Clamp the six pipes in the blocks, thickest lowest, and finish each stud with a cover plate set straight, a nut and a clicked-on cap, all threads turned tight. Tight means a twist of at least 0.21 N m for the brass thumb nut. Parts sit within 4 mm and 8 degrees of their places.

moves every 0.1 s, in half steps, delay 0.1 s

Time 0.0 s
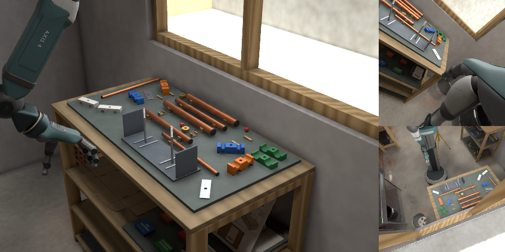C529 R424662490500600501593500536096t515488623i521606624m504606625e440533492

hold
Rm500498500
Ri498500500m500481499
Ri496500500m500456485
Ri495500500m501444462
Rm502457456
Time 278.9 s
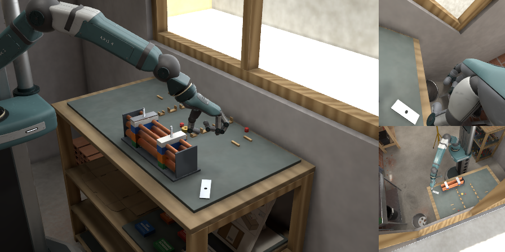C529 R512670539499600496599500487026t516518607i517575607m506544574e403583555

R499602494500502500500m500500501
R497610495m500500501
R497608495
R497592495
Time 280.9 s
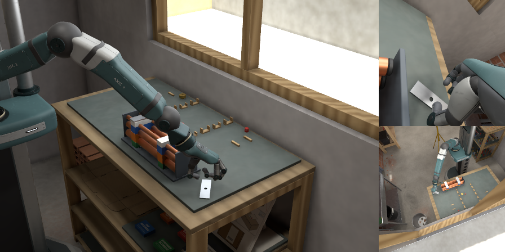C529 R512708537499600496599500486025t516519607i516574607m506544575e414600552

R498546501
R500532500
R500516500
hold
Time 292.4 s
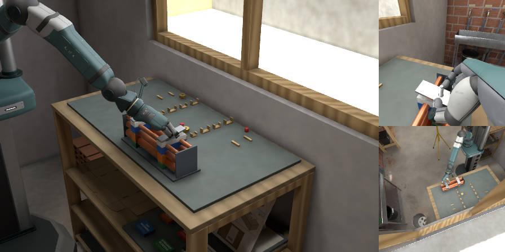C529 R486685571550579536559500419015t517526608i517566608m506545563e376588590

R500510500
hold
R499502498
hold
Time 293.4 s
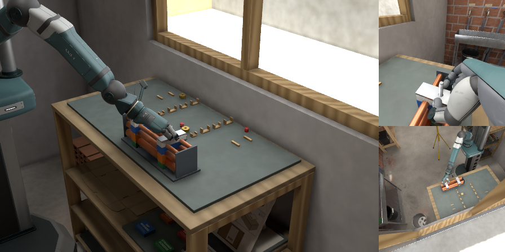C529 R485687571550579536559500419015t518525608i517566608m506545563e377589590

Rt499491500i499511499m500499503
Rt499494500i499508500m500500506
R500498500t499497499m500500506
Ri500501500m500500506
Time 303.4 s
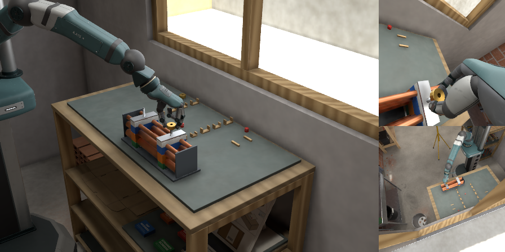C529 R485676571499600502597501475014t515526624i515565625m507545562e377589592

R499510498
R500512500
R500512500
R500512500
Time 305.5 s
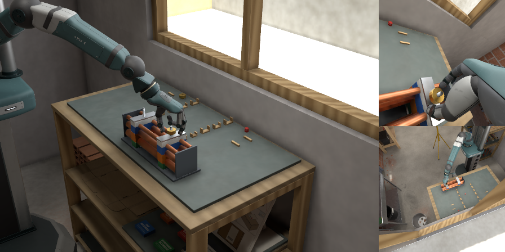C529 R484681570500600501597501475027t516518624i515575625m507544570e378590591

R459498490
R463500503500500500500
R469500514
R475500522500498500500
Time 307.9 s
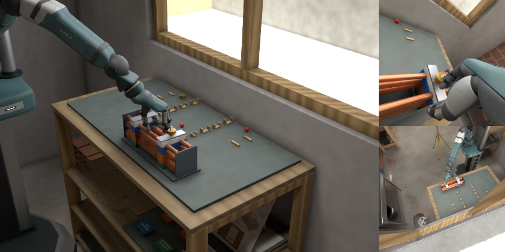C529 R473680572501600500597499477024t515519624i515572624m507544574e371582593

R532504517i501504501
R533504507i500507502
R533502494i499511502
R527502479500502500500i498513502
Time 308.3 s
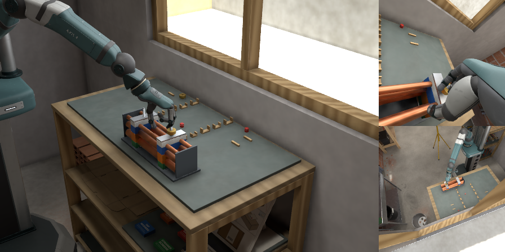C529 R478680576500600500598500479021t515519624i517566624m507544574e374584594

R517502468500504500500i498512501
R502500461500506500500i498509500
R489500465i498503500
R479500477500504500500i499498500
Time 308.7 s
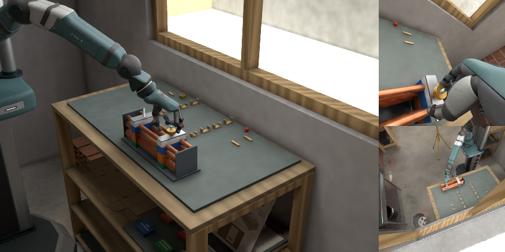C529 R482680571500600500597500477028t515519624i515580626m507544574e376588592

R474500489i500495500
R472498499i500494499
R472500508i501495499
R476500519500498500500
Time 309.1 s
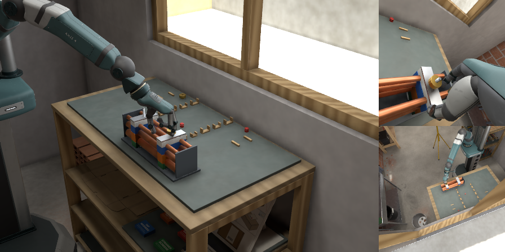C529 R477680568500600500597500475028t515519624i514580626m507544574e373585591

R485500528500496500500i501496500
R497500533500494500500
R511500535500494500500
R524502528500494500500i502502501
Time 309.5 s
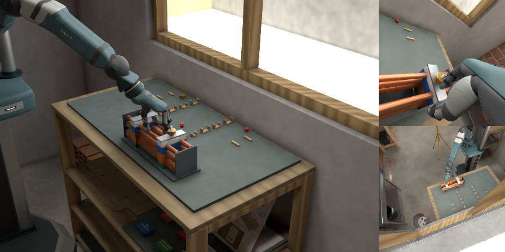C529 R473680572500600500597500477024t515519624i514572625m507544574e371582593

R532502517i501505501
R534502505i501508501
R534502491i499511501
R527502479500502500500i498514501
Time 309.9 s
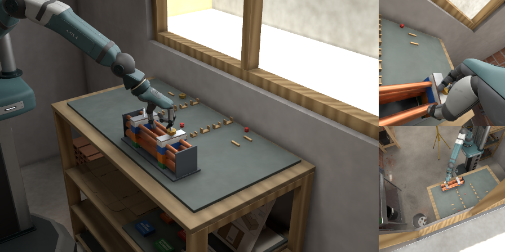C529 R478680576500600500598500480021t515519624i517566624m507544574e374584594

R516502467500504500500i498513501
R503500462500506500500i498509501
R489500467500506500500i498502500
R480500479i499496500
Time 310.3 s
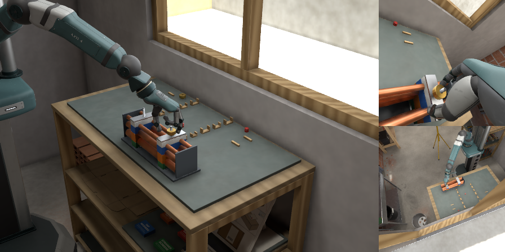C529 R482681571500600500597500478028t515519624i516581626m507544574e376588592

R473500487500504500500i500494499
R471498497
R471500509500500500500i500496500
R477500521500498500500i501496500
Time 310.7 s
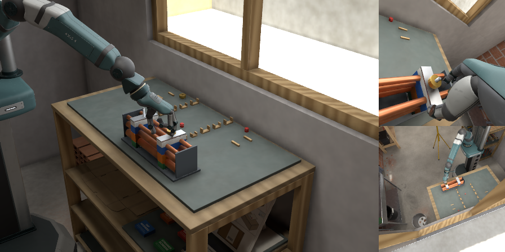C529 R477681568500600500597500475027t515519624i515578625m507544574e373585591

R487500527500496500500i501496500
R499500532500494500500
R511500535500492500500i502498500
R522502529i501502501
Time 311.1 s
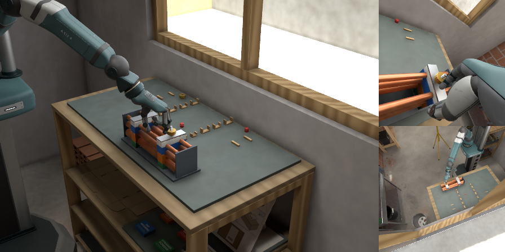C529 R473681572500600500597500477024t515519624i515571625m507544574e371582593

R532504517500496500500i501505501
R534504505i500508501
R534502491i499511501
R527502479500502500500i498514502
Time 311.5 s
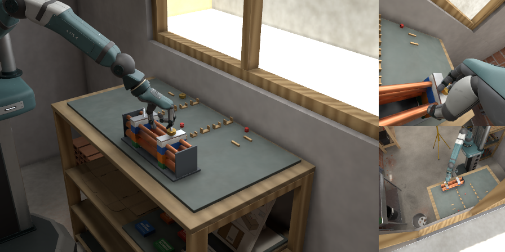C529 R478681576500600500598500480021t515519624i517566624m507544574e374585594

R516502467500504500500i498513501
R506500468500506500500i498509501
R501498481i498502500
R500500496i499497500
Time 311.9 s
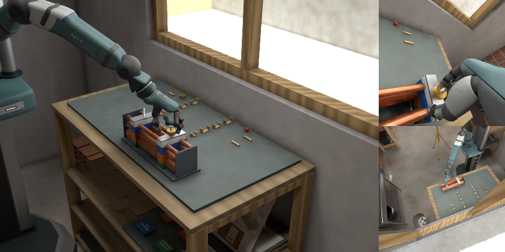C529 R482681571500600500597500478028t515519624i516581626m507544574e376588592

R500500500500500500500i500494499
R500500500
hold
Ri500497500
R499500503i500496500
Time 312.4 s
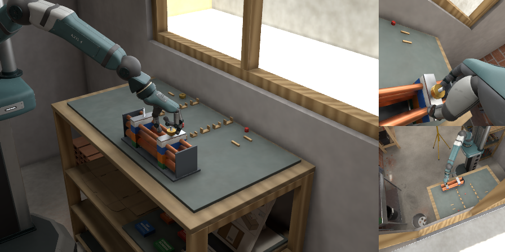C529 R482681571500600500597500477027t515519624i515578625m507544574e376588592

Ri501496500
Ri501495500
hold
Ri501495500
R497500499i501494499
R491500491
R484500482500502500500
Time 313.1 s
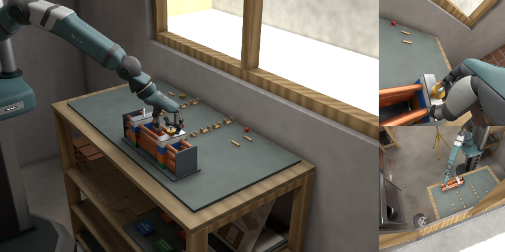C529 R482681571500600500597500477027t515519624i515577626m507544574e376588592

R473500483500504500500
R469500492i500493499
R467500506
R471500518i501492499
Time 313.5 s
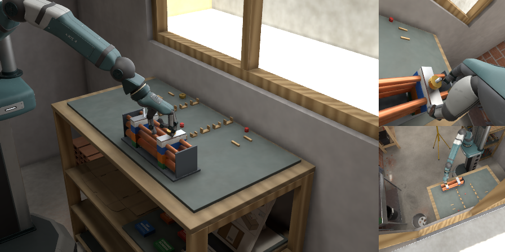C529 R477681568500600500597500475027t515519624i514577625m507544574e374585591

R480498526501496502500i502493500
R492498531500494500500
R506500533500494500500i501499501
R515502528500494500500i501502501
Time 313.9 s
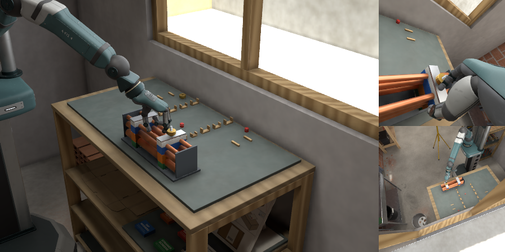C529 R474681573501600500597499477022t515519624i516568625m507544574e371582593

R524502519i500505501
R531500511i500507501
R533500498i499509501
R530500484i499511501
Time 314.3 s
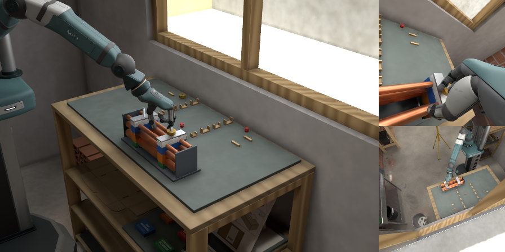C529 R478681577500600500598500480021t515519624i517567625m507544574e374584594

R520500474500502500500i498512500
R509500466500504500500i498510500
R495500464500506500500
R484500470500506500500i499500500
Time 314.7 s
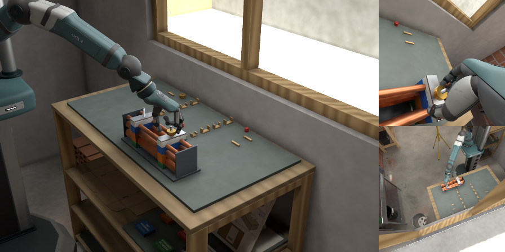C529 R482681572500600500598500478028t515519624i515580625m507544574e376588592

R476498481i499497500
R473498492500502500500i500495500
R471500504i500495500
R472500515i501494500
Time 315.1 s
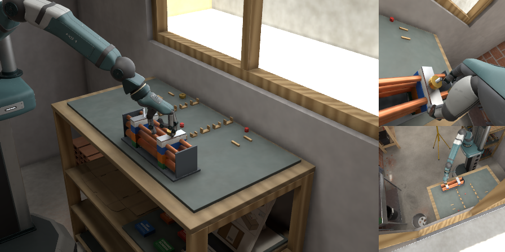C529 R477681568500600500597500475028t515519624i514580625m507544574e374585591

R479500525500496500500i502493500
R492500531
R505500536500494500500i502496500
R518500534500494500500i502500500
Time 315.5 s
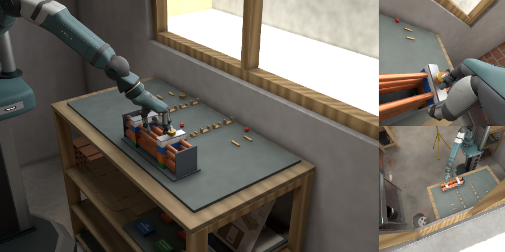C529 R473681572500600500597500477024t515519624i515571625m507544574e371582592

R527502522500494500500i501503500
R533502512i501506501
R533502498i500509501
R531502486500502500500i499511501
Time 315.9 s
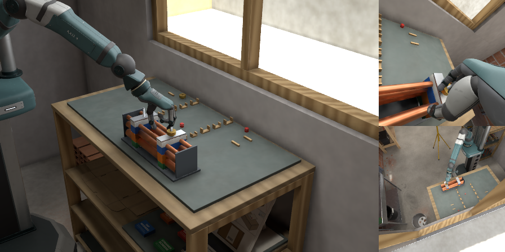C529 R478681577500600500598500480022t515519624i517567624m507544574e374584594

R522502473i498511501
R509500466500504500500i498509501
R495500464500506500500
R485500472500506500500i498501500
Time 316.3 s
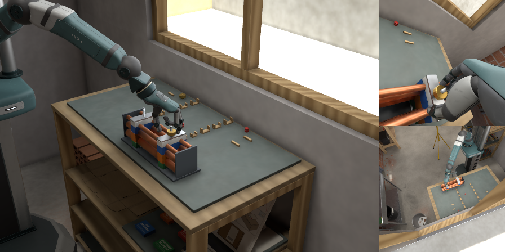C529 R482681571500600500597500478028t515519624i516580626m507544574e376588592

R477500483500504500500i499499500
R473498492i500496499
R480498497i501495499
Ri501494499
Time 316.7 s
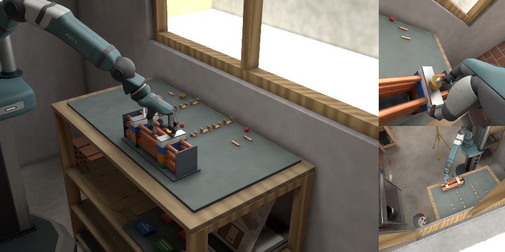C529 R477681568500600500597500475028t515519624i514580625m507544574e374586591

R500500500500500500500i501494500
Ri501494500
R499500503
R496500505i501496500
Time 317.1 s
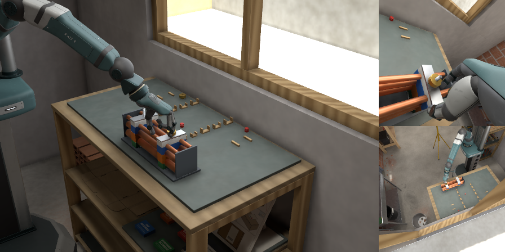C529 R477681568500600500597500475026t515519624i515575625m507544574e374585591

R492500506
R489500508
R489502510i501499500
R492502511
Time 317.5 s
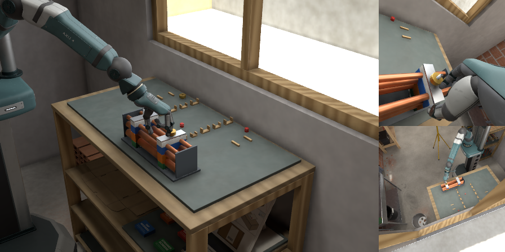C529 R475681569500600500597500475025t515519624i515574625m507544574e373584591

R493500513500498500500i501499500
R494500514i501500500
R497500515
R499502516500496500500
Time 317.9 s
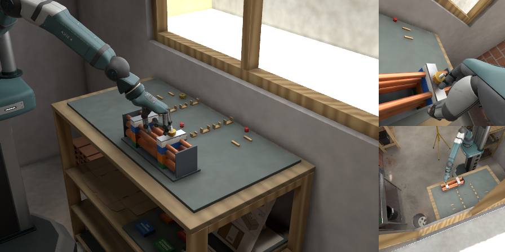C529 R473681570501600500597499475024t515519624i515573625m507544574e372583592

R500502518i501502501
R502502517i501504501
R506502515501496502500
R507502514i500506501
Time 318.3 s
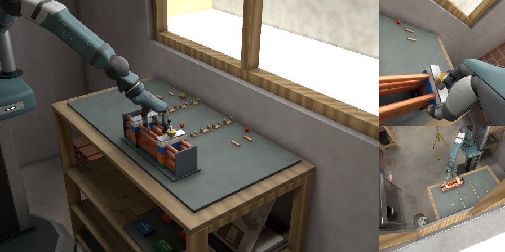C529 R473681573501600500597499477023t515519624i516571625m507544574e371582593

R509502513i500507501
R511502512500498500500i500509501
R512502510
R514502509500498500500i499510500
